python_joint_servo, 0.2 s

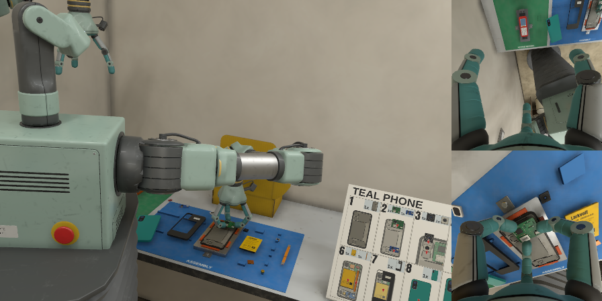R joints 73 70 -90 106 -127 92 4, 423 -410 24, -1 0 -100, -99 -10 1, 35, tips 0 -26 132, 22 13 133, -22 13 132. L joints 135 11 -99 65 -101 138 -85, 466 46 495, 0 0 -100, 0 -100 0, 142, tips 0 82 147, 71 -41 147, -71 -41 147. Torso joints 354. Base. Camera -669 -278 666, 94 -9 -33, -7 -100 7
right.servo_j([1.282, 1.215, -1.573, 1.847, -2.219, 1.599, 0.073])
right.gripper.move(0.035)
right.move_thumb(0.000, -0.026, 0.132)
right.move_index(0.022, 0.013, 0.133)
right.move_middle(-0.022, 0.013, 0.132)
left.servo_j([2.353, 0.184, -1.732, 1.137, -1.770, 2.400, -1.477])
left.gripper.move(0.142)
left.move_thumb(0.000, 0.082, 0.147)
left.move_index(0.071, -0.041, 0.147)
left.move_middle(-0.071, -0.041, 0.147)
torso.move(0.354)
base.move(0.000, 0.000, 0.000)

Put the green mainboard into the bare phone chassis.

right.servo_j([1.279, 1.201, -1.581, 1.837, -2.228, 1.609, 0.074])
right.gripper.move(0.020)
right.move_thumb(0.000, -0.025, 0.131)
right.move_index(0.020, 0.013, 0.132)
right.move_middle(-0.019, 0.011, 0.131)
